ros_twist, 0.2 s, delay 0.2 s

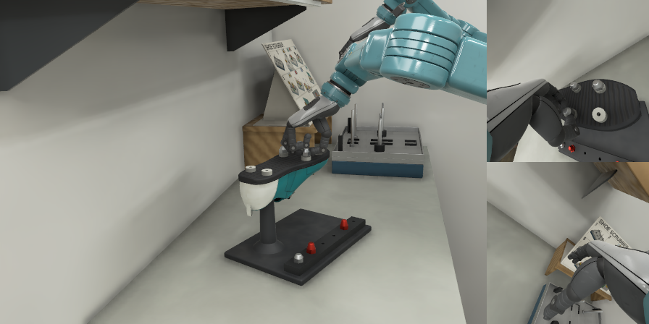R 532 -196 353, 0 0 -100, 100 0 0, 96, tips 15 -12 123, 21 106 124, 4 106 125. L 545 225 195, 0 0 -100, -88 -48 0, 6, tips 17 -31 106, 18 -61 107, 6 -44 70. Base. Camera 197 1125 470, 47 -84 -28, -88 -48 -5

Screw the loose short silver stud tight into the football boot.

right_twist: {linear: {x: 0.000, y: 0.000, z: 0.000}, angular: {x: 0.00, y: 0.00, z: 0.00}}
right_gripper: {position: 0.096}
right_thumb: {thumb_x: 0.000, thumb_y: 0.000, thumb_z: 0.000}
right_index: {index_x: 0.000, index_y: 0.000, index_z: 0.000}
right_middle: {middle_x: 0.000, middle_y: 0.000, middle_z: 0.000}
left_twist: {linear: {x: 0.003, y: 0.001, z: 0.001}, angular: {x: 0.01, y: 0.01, z: -1.83}}
left_gripper: {position: 0.000}
left_thumb: {thumb_x: 0.000, thumb_y: 0.000, thumb_z: 0.000}
left_index: {index_x: 0.000, index_y: 0.000, index_z: 0.000}
left_middle: {middle_x: 0.001, middle_y: 0.000, middle_z: -0.005}
cmd_vel: {linear: {x: 0.000, y: 0.000}, angular: {z: 0.00}}
